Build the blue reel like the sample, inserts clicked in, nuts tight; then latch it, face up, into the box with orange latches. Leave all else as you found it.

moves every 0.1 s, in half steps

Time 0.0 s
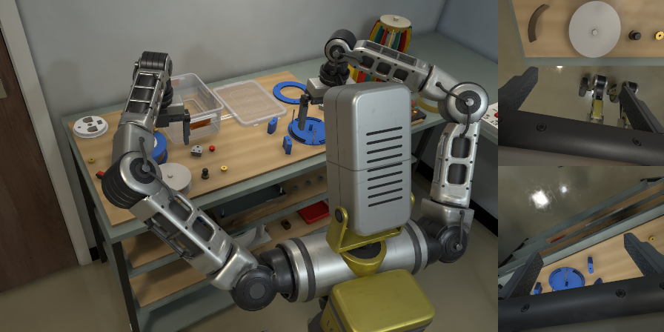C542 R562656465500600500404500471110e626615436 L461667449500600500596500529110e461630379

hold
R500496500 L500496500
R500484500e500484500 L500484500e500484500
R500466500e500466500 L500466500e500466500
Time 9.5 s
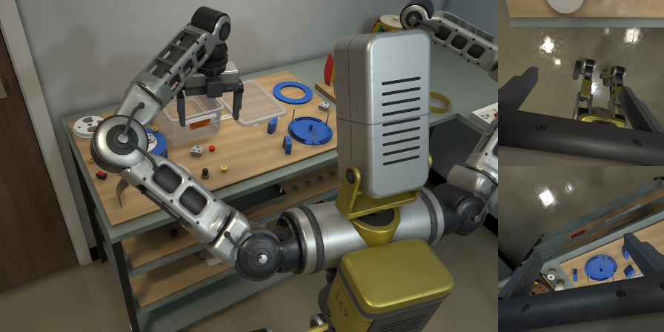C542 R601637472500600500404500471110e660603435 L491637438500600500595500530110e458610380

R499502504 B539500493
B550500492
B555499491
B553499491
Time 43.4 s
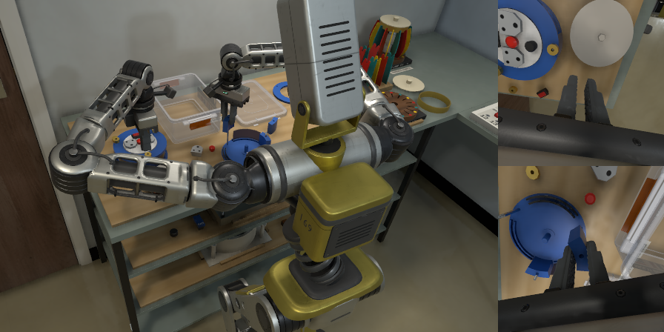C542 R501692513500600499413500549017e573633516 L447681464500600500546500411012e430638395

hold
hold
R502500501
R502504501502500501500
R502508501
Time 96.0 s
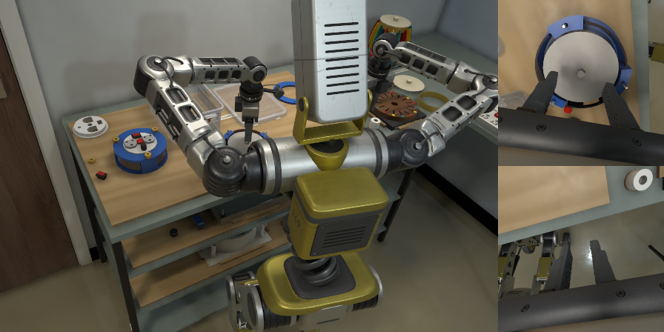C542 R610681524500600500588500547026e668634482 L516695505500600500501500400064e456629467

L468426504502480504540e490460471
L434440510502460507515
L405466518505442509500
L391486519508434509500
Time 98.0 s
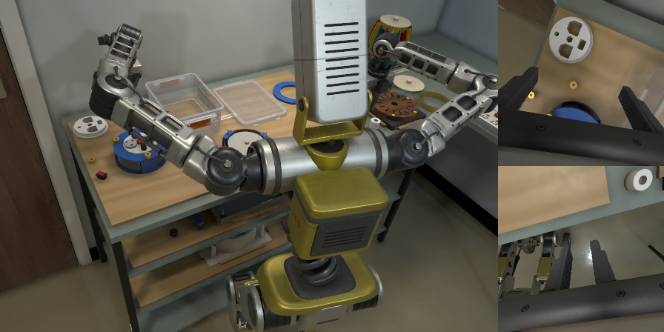C542 R610681524500600500588500547026e668634482 L408679523463592513569518570110e437629444

L395518520530442501500e507524529
L407550519527448502500
L426580517523458504500
L457598511514476501500
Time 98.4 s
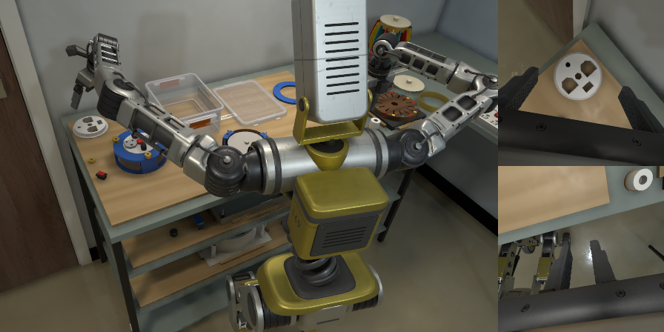C542 R610681524500600500588500547026e668634482 L388689526457589514536503593110e438637451

L485596506507492501500
L497574503
L502548501
L502522501
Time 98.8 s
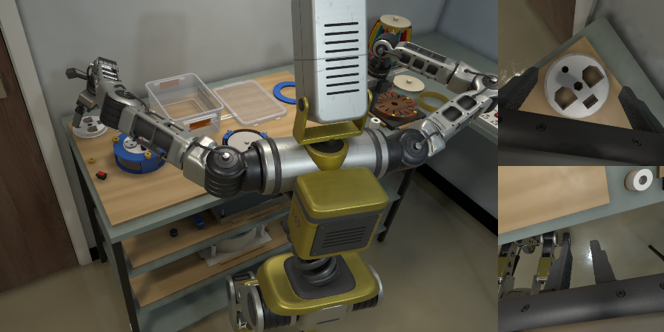C542 R610681524500600500588500547026e668634482 L386705526456588515533500595110e438645452

hold
hold
L503516500
L503532500
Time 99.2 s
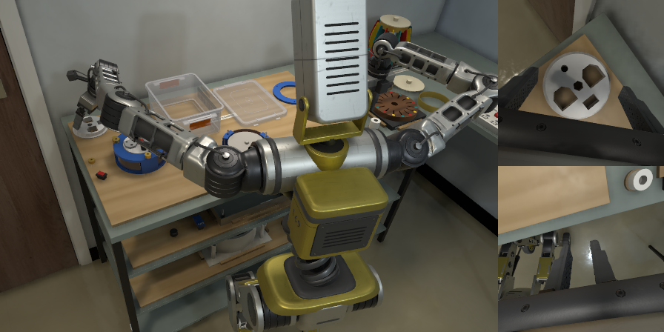C542 R610681524500600500588500547026e668634482 L386707527456588516533500594110e438645452

L501538498
L500532500
L500518500
L500506500
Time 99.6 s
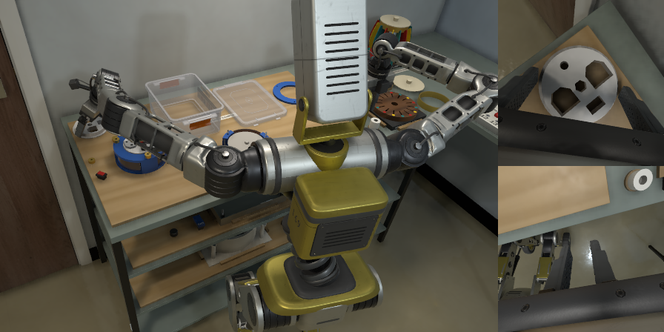C542 R610681524500600500588500547026e668634482 L386713526456588516533500594110e438649453

hold
hold
L500500500500500500460
L500500500500500500460
L500500500500500500460
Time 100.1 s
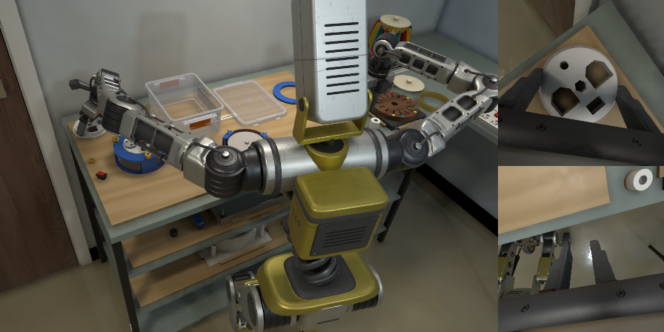C542 R610681524500600500588500547026e668634482 L386713526456588516533500594097e438649453

L500500500500500500490
L500500500500500500490
L500500500500500500490
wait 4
L500486500
L500466500
L503432500
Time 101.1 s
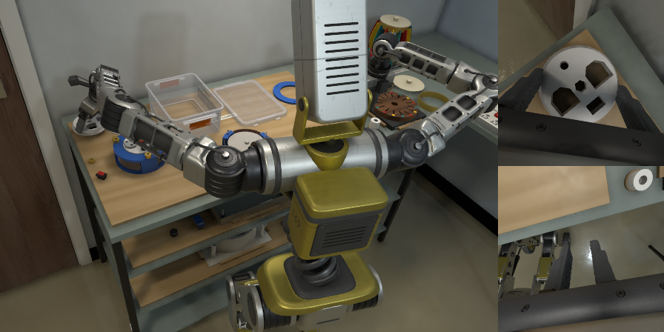C542 R610681524500600500588500547026e668634482 L386708526456588516533500594097e438647452

L506404499497502500500
L521388497491514498500
L542388493485526496500
L567406488477540494500e502450481
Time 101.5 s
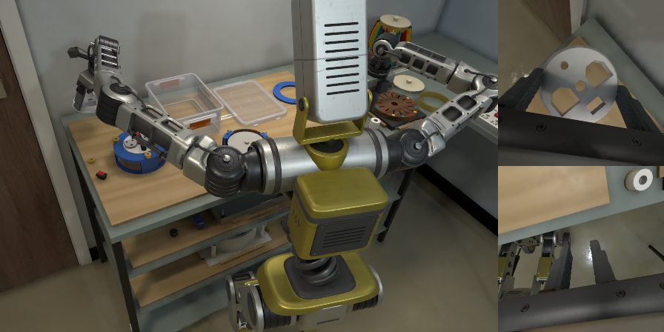C542 R610681524500600500588500547026e668634482 L393685525460590515545506589097e437638449

L585432485471554491500e503456484
L596460484469562487500e500470484
L599480484470564486500e499482486
L601492482473566486500e498488490
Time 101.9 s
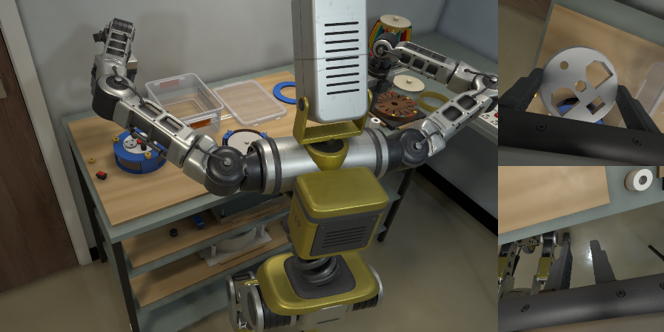C542 R609681524500600500588500547026e668634482 L413677522473596510580517557097e437631445

L601498482475566487500
L601500482477566484500
L602498483480568483500
L601498485483568483500
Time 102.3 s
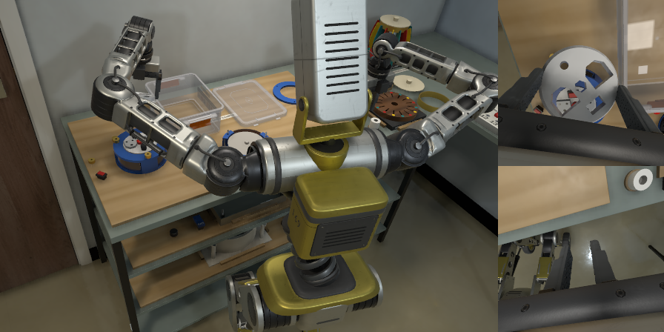C542 R610681524500600500588500547026e668634482 L434676518487599505599513509097e437630444

L599498484484568482500e505496504
L601498482488568480500e505494504
L601496482491568480500
L599494484494568479500
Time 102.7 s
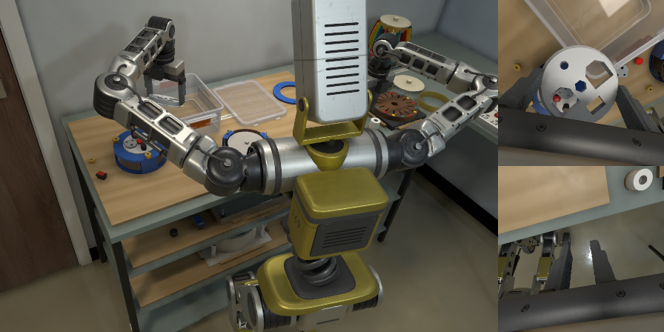C542 R610681524500600500588500547026e668634482 L456676515502600499591498459097e438629445

L599496484495568478500
L599496484498568477500
L599496484502568476500e507502516
L599494484505568475500e509502518
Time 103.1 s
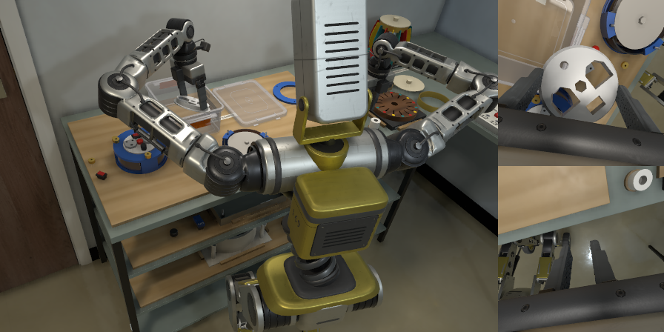C542 R609681524500600500588500547026e668634482 L477675511517598494558485420097e439630448

L599494484508566475500e509506518
L599494484509566474500e512510523
L598494482510566472500
L598500482513564472500
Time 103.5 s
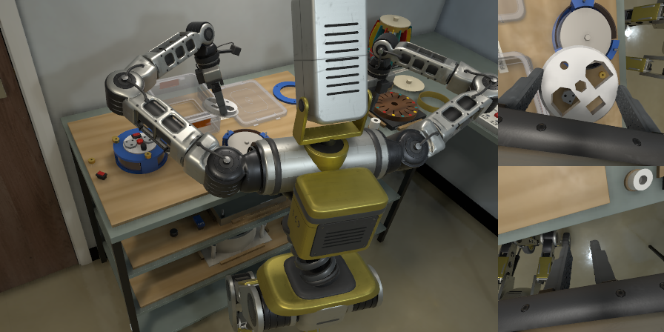C542 R610681524500600500588500547026e668634482 L498674507532594488509485402097e442632453

L596512484516562472500
L590544486516556474500
L575574487516546477500e508544525
L548594493511530483500e501544514
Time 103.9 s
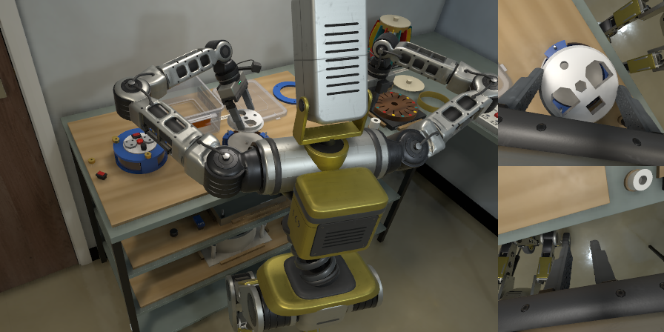C542 R610681524500600500588500547026e668634482 L516685504543589485470498405097e444640459

L521598497506514492500
L504578498
L498548499
L499522502
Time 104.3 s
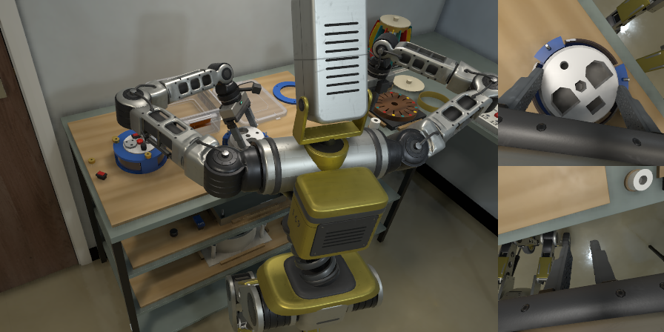C542 R610681524500600500588500547026e668634482 L518699504544588484466500406097e443648460

hold
hold
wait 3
L498504499
L497508500
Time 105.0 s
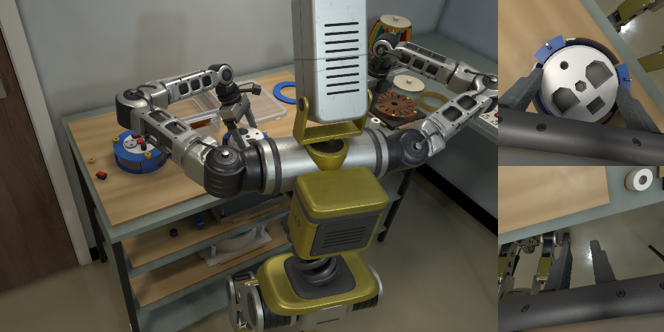C542 R610681524500600500588500547026e668634482 L518700504544588485467500406097e443648461

L497512500
L500512500
L500512500
L500510500
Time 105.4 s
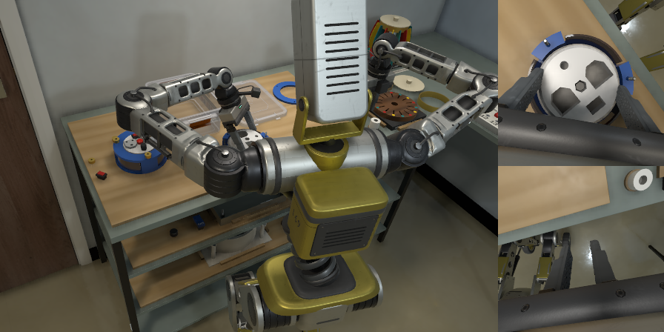C542 R610681524500600500588500547026e668634482 L517702504544588485467500406097e443650461

L500506500
hold
hold
L500500500
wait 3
L500500500500500500510
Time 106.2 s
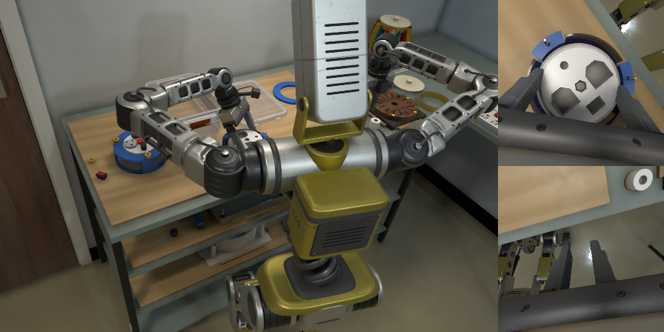C542 R610681524500600500588500547026e668634482 L517702504544588485467500406100e443650461

L500500500500500500509
hold
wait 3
L500482500
L500464500
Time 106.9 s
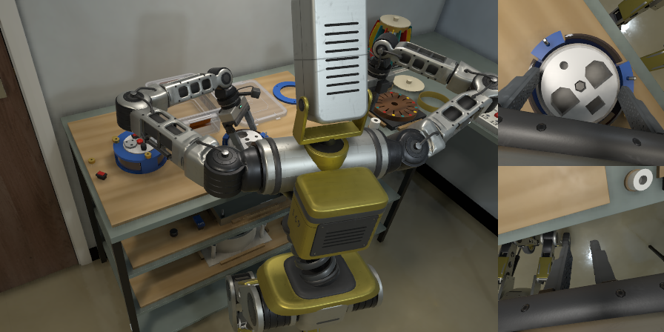C542 R610681524500600500588500547026e668634482 L517701504544588484467500406106e443649460

L500454500
L500458500
L500472500
hold
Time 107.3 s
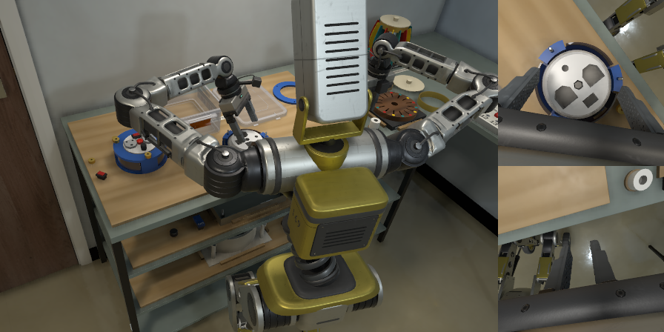C542 R610681524500600500588500547026e668634482 L517693504544588485467500406106e443646460

hold
hold
B500500505
B500500519
L498500499 B500500537
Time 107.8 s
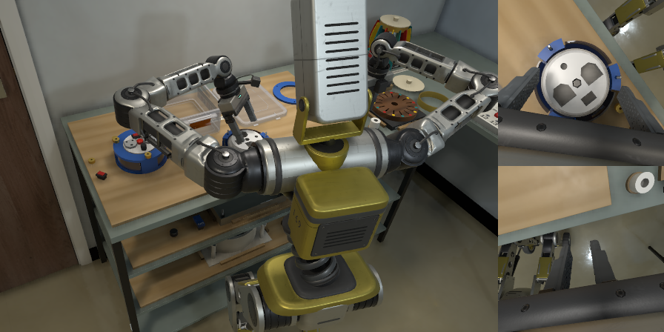C542 R607681525500600500587500549026e666634485 L516693503544588485469500405106e443646458

R497500500 B500500551
B500500556
B500500552
R500500500 B500500538
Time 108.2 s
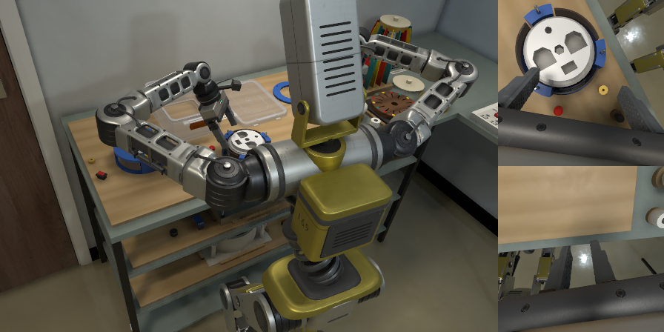C542 R589681531500600500578500562026e654634501 L502693496546588493484500401106e437646439

B500500519
hold
R503500500
L502500501
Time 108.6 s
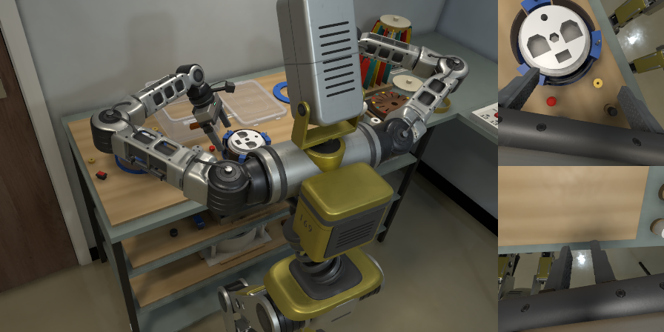C542 R586681532500600500576500565026e651634504 L499693494546588494487500401106e436646435

hold
hold
R497506513500512500515
R493514528500526500500
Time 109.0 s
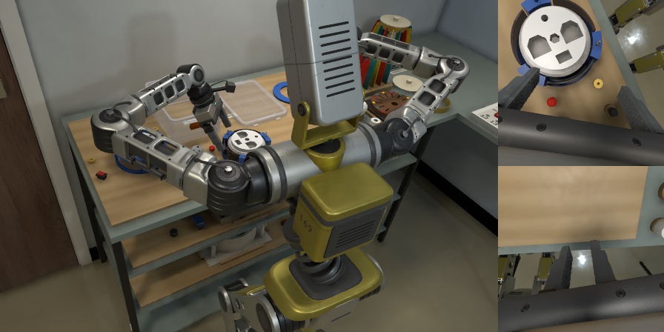C542 R585681533500600500578500562032e651634504 L500693494546588494487500401106e437646436

R486526548500544500500
R482532563500558500500
R480536572500566500500
R477538575502570501500
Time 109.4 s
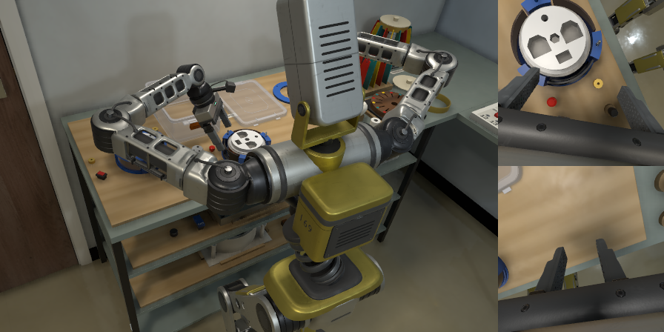C542 R582687545500600499596500527041e644633509 L500693494546588494487500401106e437646436

R477540575502570501500e449492530
R479538576501570498500
R479538576501570498500
R477538575502570501500
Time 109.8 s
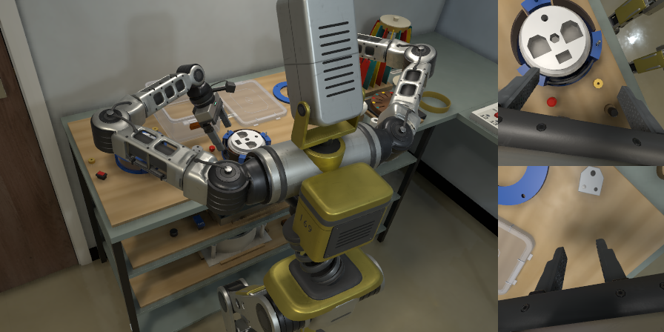C542 R577696562501600499597499475041e632633516 L500693494546588494487500401106e437646436

R477538575502570501500
R477538575502570501500
R477538575502568501500
R478534570502564501500
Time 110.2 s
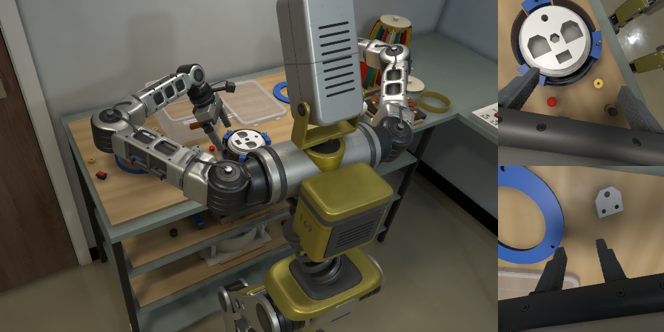C542 R572704578500600499572500430041e617637522 L500693494546588494487500401106e437646436

R484526554501550498500
R489518535501534498500
R495508519502518501500
hold
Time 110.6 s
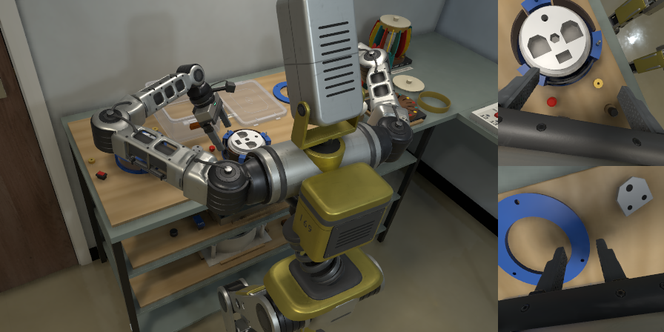C542 R570708586500600500550500413041e606643525 L500693494546588494487500401106e437646436

R500500500
hold
hold
R502514501
